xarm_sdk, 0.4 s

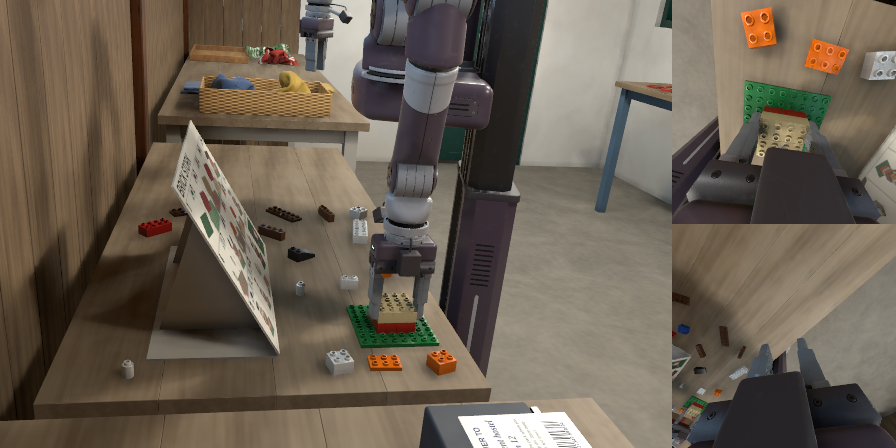R 284 -361 323, 1 0 -100, -33 -94 0, 37. L 23 422 43, 0 1 -100, 96 27 1, 62. Base. Camera 52 1345 525, 8 -93 -35, -99 -11 7
right.set_servo_cartesian([283.8, -360.9, 323.4, 179.9, -0.4, -19.5])
right.set_gripper_position(338)
left.set_servo_cartesian([23.1, 421.6, 43.4, 179.7, -0.5, 105.9])
left.set_gripper_position(564)
base.move(0.0, 0.0, 0.0)

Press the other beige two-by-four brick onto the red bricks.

right.set_servo_cartesian([283.9, -361.2, 323.4, 180.0, -0.4, -19.5])
left.set_servo_cartesian([23.1, 421.0, 41.8, 179.7, -0.1, 105.9])
left.set_gripper_position(700)
base.move(0.0, 0.1, 0.0)
